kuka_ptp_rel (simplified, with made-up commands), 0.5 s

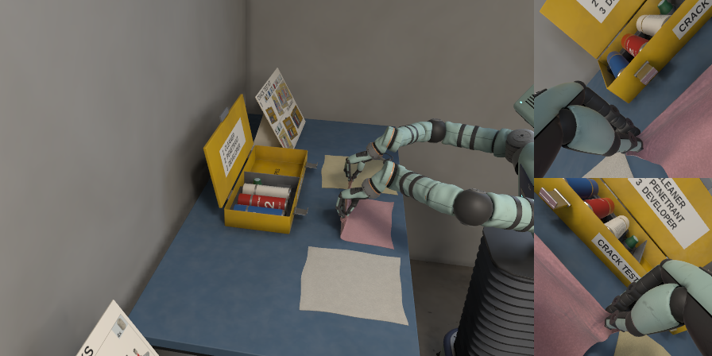R joints 89 48 -57 89 73 -90 86, 680 -118 90, 15 0 -99, 99 1 15, 0, tips 12 33 105, 18 41 105, 3 39 105. L joints 111 52 -93 87 79 -68 91, 689 122 91, 16 1 -99, -99 0 -16, 0, tips 13 -32 106, 18 -42 105, 4 -40 105. Torso joints 156. Base. Camera 696 1449 946, 16 -86 -49, -98 -19 2

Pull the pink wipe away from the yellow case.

R: PTP_REL {A1 -0.31, A2 2.61, A3 0.22, A4 7.03, A5 -0.29, A6 -2.92, A7 5.15}
L: PTP_REL {A1 1.15, A2 3.32, A3 -0.07, A4 7.43, A5 -2.43, A6 -2.45, A7 5.75}
L: GRIP(0.2)
